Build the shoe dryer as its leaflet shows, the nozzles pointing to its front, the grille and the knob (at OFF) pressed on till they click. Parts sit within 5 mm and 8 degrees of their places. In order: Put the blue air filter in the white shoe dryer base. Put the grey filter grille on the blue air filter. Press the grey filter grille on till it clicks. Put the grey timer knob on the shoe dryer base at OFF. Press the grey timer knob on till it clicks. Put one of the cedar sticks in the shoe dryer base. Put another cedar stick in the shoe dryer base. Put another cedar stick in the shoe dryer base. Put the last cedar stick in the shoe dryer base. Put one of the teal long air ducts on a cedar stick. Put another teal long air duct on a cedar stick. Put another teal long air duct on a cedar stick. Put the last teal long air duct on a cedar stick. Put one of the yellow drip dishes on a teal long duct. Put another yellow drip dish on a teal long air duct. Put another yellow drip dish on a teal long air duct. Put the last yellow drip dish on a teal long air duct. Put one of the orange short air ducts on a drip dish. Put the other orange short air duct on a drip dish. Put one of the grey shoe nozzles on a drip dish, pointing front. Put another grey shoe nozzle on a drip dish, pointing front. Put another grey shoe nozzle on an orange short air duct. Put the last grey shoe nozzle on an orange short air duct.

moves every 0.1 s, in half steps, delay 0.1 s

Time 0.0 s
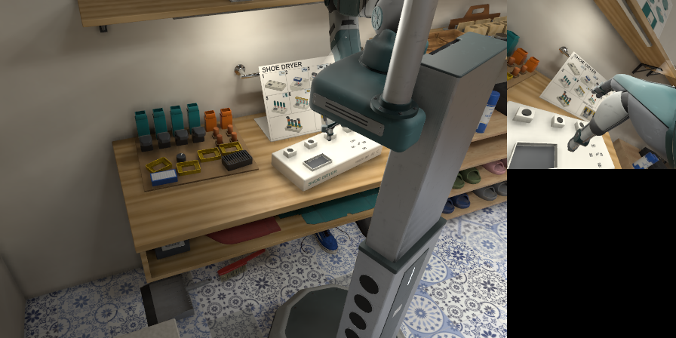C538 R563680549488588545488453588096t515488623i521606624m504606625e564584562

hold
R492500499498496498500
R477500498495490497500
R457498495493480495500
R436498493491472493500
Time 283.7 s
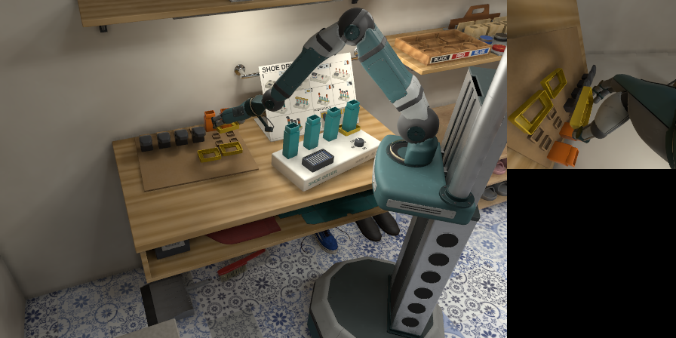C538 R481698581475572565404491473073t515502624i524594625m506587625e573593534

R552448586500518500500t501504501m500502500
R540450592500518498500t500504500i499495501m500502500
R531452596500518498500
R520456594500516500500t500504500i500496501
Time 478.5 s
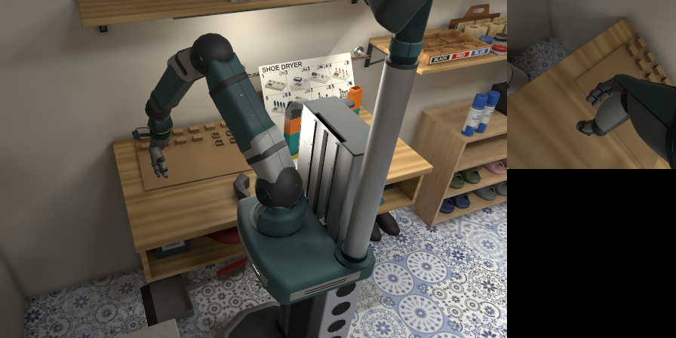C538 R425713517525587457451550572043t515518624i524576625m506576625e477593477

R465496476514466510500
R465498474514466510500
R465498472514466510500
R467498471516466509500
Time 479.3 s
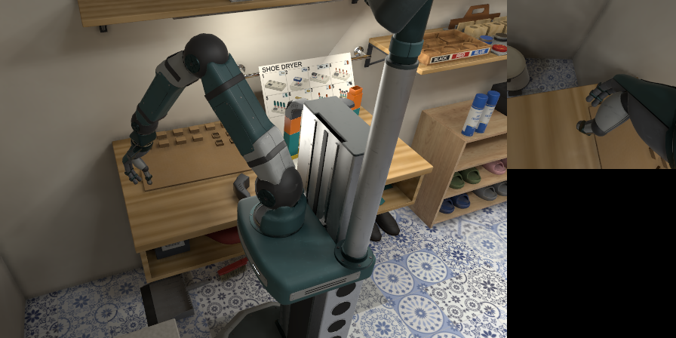C538 R411712508526596489416528547043t515518624i524576625m506576625e474590469

R468498467518466509500
R468498467518466509500
R469500465518468509500
R469500465518468509500
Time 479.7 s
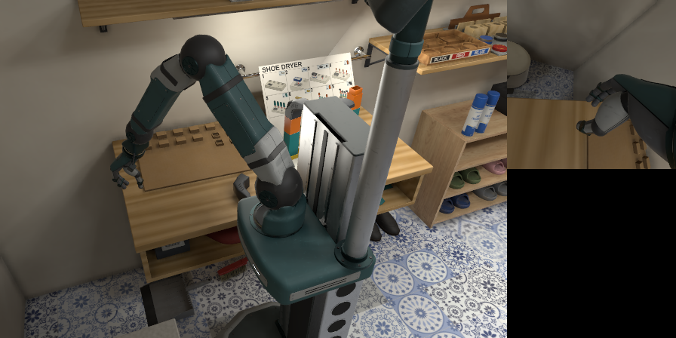C538 R405712502520598508405517527043t515518624i524576625m506576625e473589465

R471500462518468509500
R471500462520468509500
R471500462520468511500
R471500460520468511500
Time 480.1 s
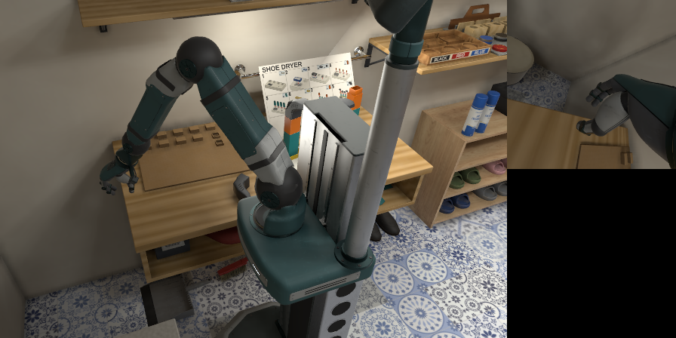C538 R398712495510596526401509505043t515518624i524576625m506576625e472589461

R472502458520468511500
R473502460522470510500
R473500460522470510500
R474500458522470510500
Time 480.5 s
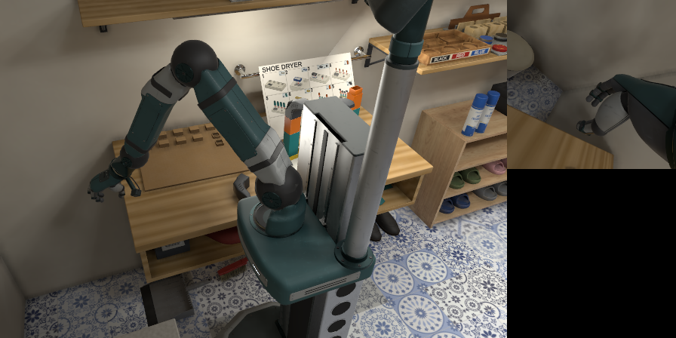C538 R391712488494591542401502483043t515518624i524576625m506576625e470589457

R474502456522470510500
R476502455522472512500
R476502455522472512500
R476502455524472512500
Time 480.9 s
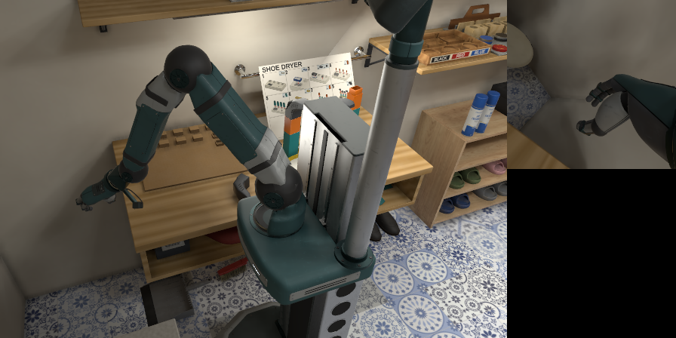C538 R385712479477581554407498462043t515518624i524576625m506576625e466591454

R478504455524472512500
R480502455524474512500
R481502459522478512500
R487502474514486508500
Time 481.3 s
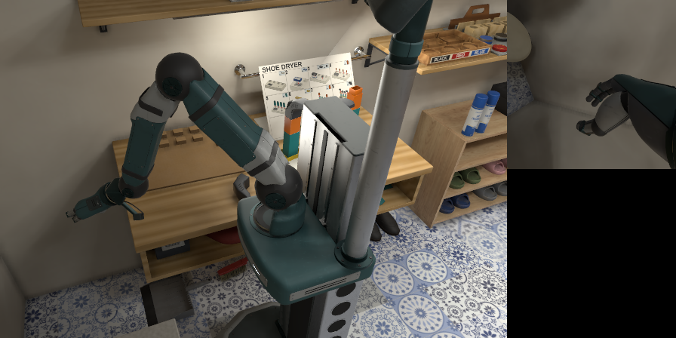C538 R380712470459568561417500444043t515518624i524576625m506576625e462593450

hold
hold
hold
R497500492503496504500
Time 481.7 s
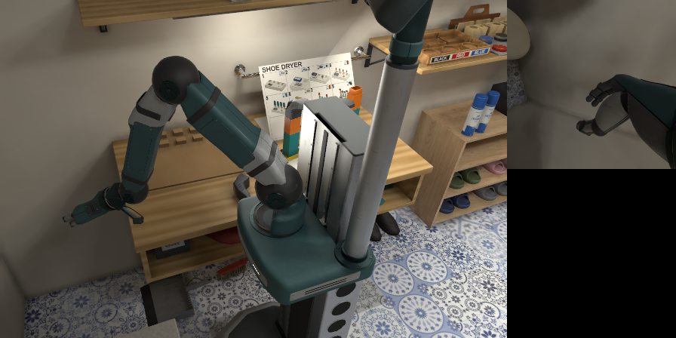C538 R379712468455564562419500441043t515518624i524576625m506576625e461595449

R494500487507494505500
R496500490507494503500
hold
R500500498500500500500
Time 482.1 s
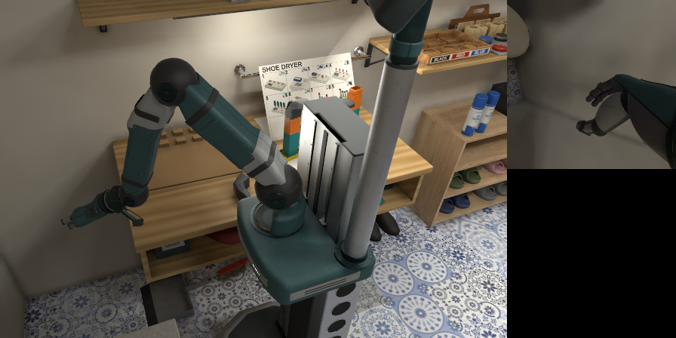C538 R378712466451561562421501438043t515518624i524576625m506576625e460595448

hold
hold
B496500500
B488500500
B479500500
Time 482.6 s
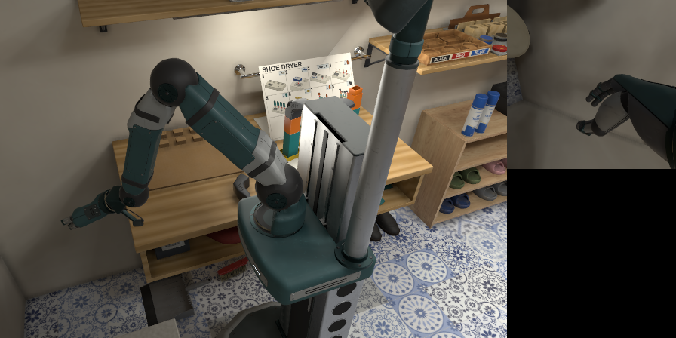C538 R380712467451561562421501438043t515518624i524576625m506576625e462595449

B471500500
B463500500
B455500500
B448500500
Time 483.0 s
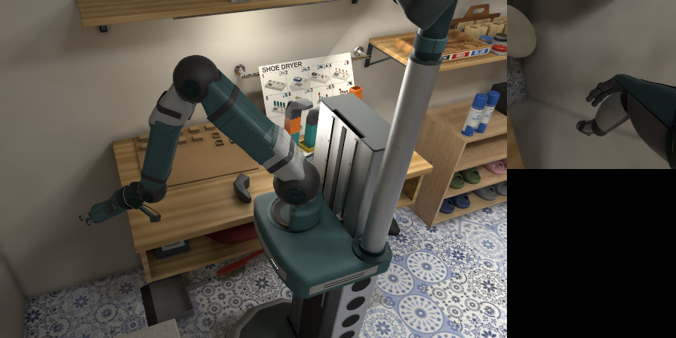C538 R394712472451561562421501438043t515518624i524576625m506576625e476595454

B443500500
B439500500
B435500500
B432500500
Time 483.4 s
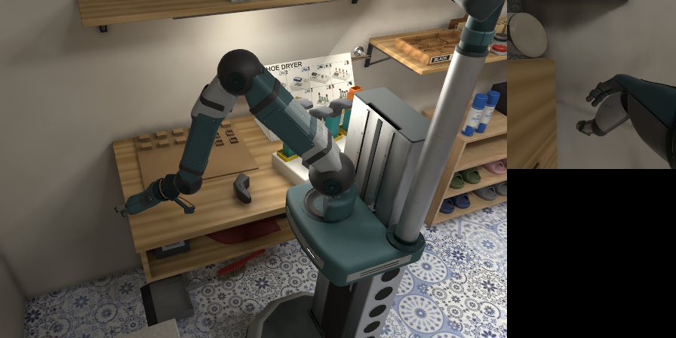C538 R418712482451561562421500438043t515518624i524576625m506576625e500595464

B429500500
B428500500
B429500500
B431500500
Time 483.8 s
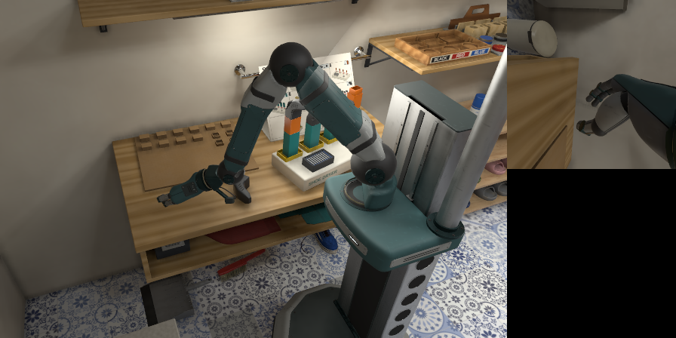C538 R444712491451561562421500438043t515518624i524576625m506576625e522595472

B433500500
B436500500
B440500500
B446500500
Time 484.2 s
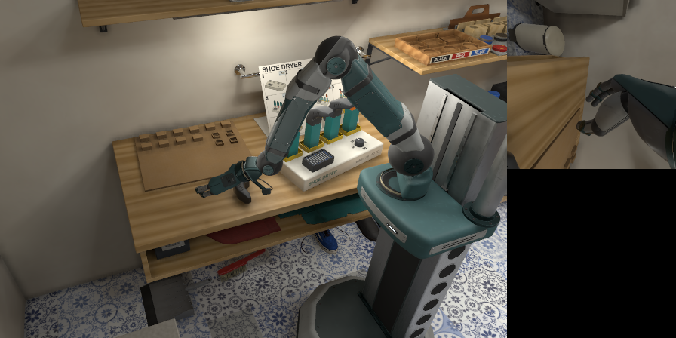C538 R470712502451561562421500438043t515518624i524576625m506576625e549595482

B452500500
B459500500
B467500500
B475500500
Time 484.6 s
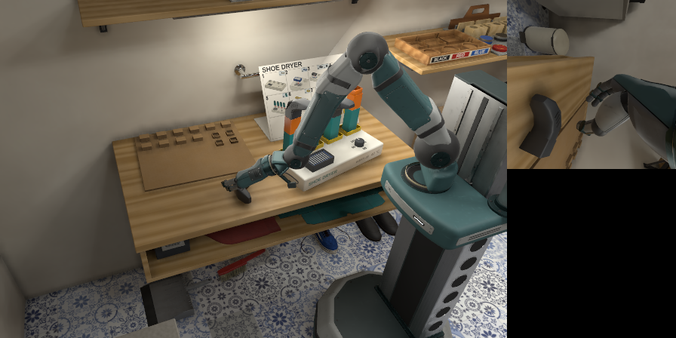C538 R490712509451561562421500438043t515518624i524576625m506576625e572595491

B484500500
B492500500
hold
hold
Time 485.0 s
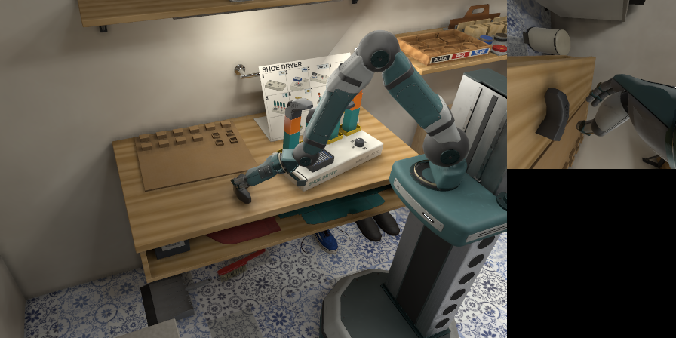C538 R494712511451561562421500438043t515518624i524576625m506576625e576595493

hold
hold
R502520500500500498500
R504542497501500496500
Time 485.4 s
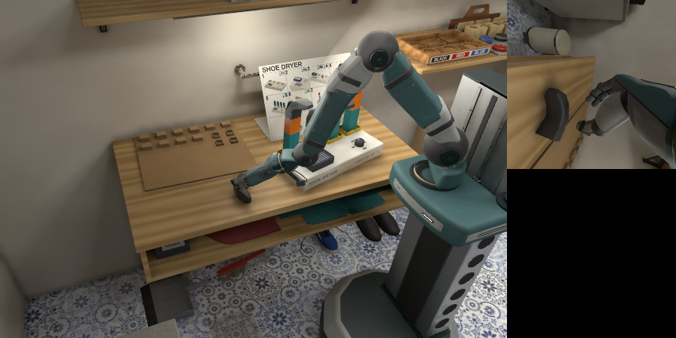C538 R494712511451561562421500438043t515518624i524576625m506576625e576595493

R502560498501498496500
R502566500
R502558500
R500544500
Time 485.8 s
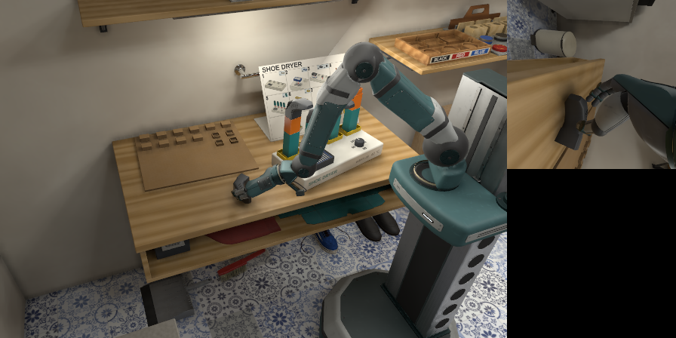C538 R495726511452562562422503438043t515518624i524576625m506576625e567605494

R500522498
hold
R500500500
Rt500506500i500494500m500495500
Rt500512500i500488500m500489500
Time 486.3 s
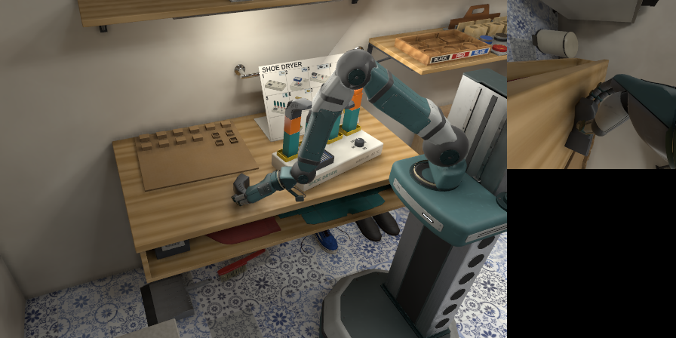C538 R495729510452562562422503438043t515518624i524576625m506576625e565608494

Rt500512500i500488500m500489500
Rt500507500i500495500
Rt501507498i499497499m500497499
Rt502520493i499491497m500492496
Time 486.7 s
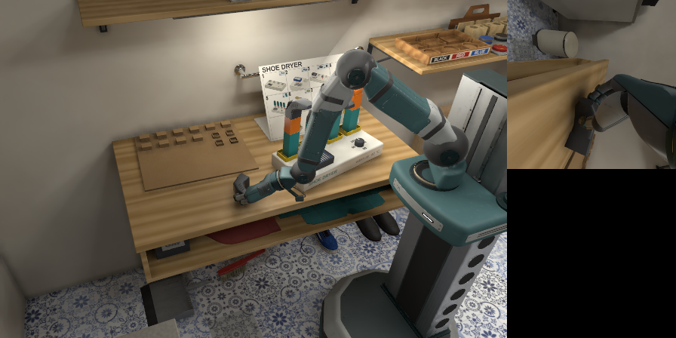C538 R495729510452562562422503438024t515527625i524565626m506566625e565608494

Rt503531487i498485494m499487493
Rm499486494
Rt503530488i497483495m499484494
hold
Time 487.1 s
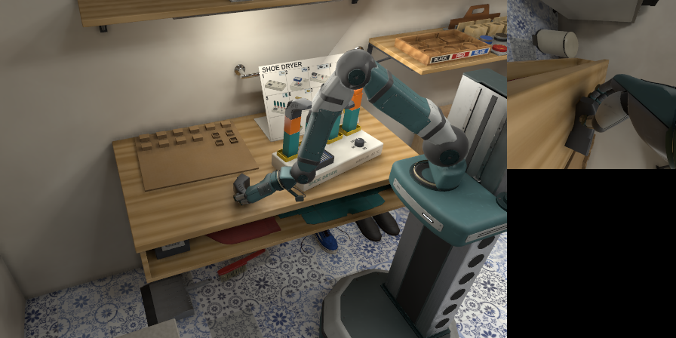C538 R495729510452562562422503438020t516530624i524565625m506566625e565608494

hold
hold
hold
R500484500
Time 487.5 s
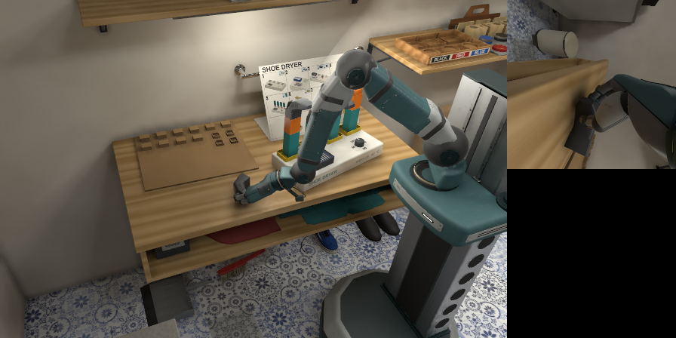C538 R495729510452562562422503438020t516530624i523565626m506565625e565608494

R500464500
R501446504496504503500
R500436510491508508500
R499434520487514517500
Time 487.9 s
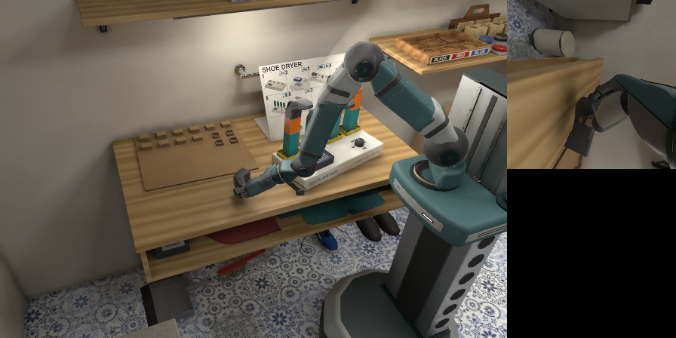C538 R495719511452563562420499440020t516530624i523565626m506565625e571600494

R499438529482518523500
R500436533480520526500
R500434533478518526500
R500430533478518526500
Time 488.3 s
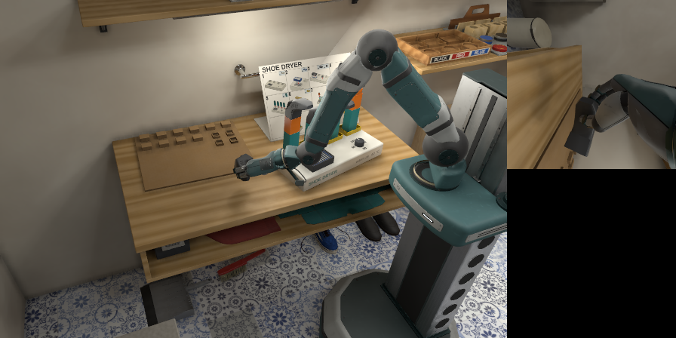C538 R494707516450563559415479451020t516530624i523565626m506565625e576596495

R500430533478516526500t502530488i499483494
R500428533479516528500
R500428533479514528500
R500428533479514528500
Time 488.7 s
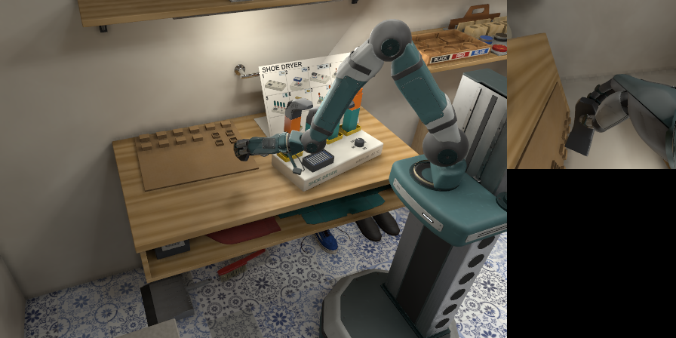C538 R494691523444562555417455467020t515530624i524564625m506565625e583590497

R500430535479512528500
R500428535479512530500
R500428535479510530500
R500428533479508530500
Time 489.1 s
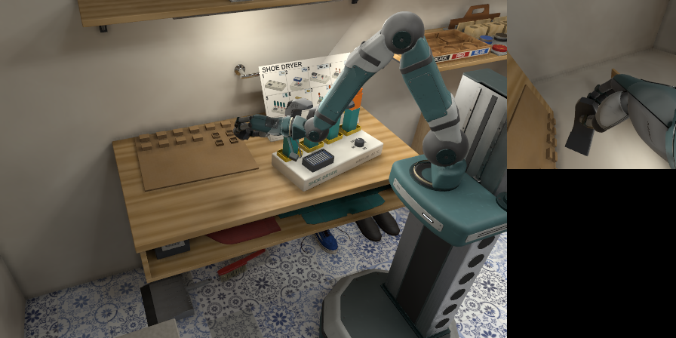C538 R494676530436558550427434484020t515529624i525564625m506565625e590586498

R500426535479508532500
R500426535479506532500
R500426535481506532500
R502426534482504534500
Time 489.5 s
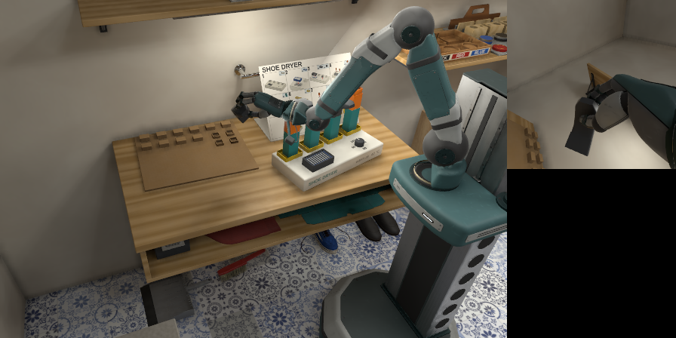C538 R493657537425548545446416501020t515529624i525564625m506565625e596583499

R502428534482502534500
R500428535482500534500
R500426535482500534500
R500428535483498533500
